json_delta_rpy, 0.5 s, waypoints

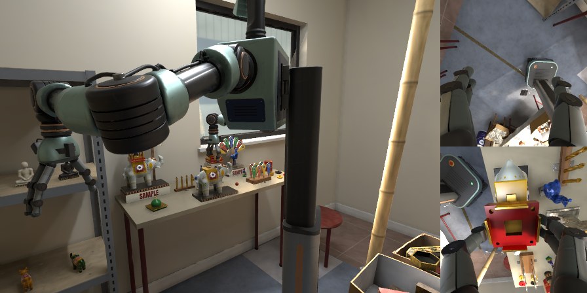R 424 -484 230, 0 0 -100, 79 -62 0, 74, tips 0 -46 146, 12 45 147, -12 45 147. L 406 447 339, 1 0 -100, 0 -100 0, 126, tips 0 75 145, 12 -74 147, -12 -74 147. Base. Camera -149 820 550, 37 -91 -17, -93 -37 -2

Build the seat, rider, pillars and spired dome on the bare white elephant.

{"right": {"position": {"x": 24.2, "y": 33.3, "z": -19.2}, "rotation": {"roll": 0.1, "pitch": 0.1, "yaw": 0.0}, "grip": 0.47, "thumb": {"thumb_x": 0.0, "thumb_y": 24.5, "thumb_z": -3.9}, "index": {"index_x": 0.0, "index_y": -18.9, "index_z": -2.0}, "middle": {"middle_x": 0.0, "middle_y": -20.9, "middle_z": -2.0}}, "left": {"position": {"x": 0.6, "y": -0.2, "z": -0.1}, "rotation": {"roll": 0.3, "pitch": 0.6, "yaw": -0.1}}, "base": {"forward": 0.5, "left": -0.4, "turn_left": 0.0}}
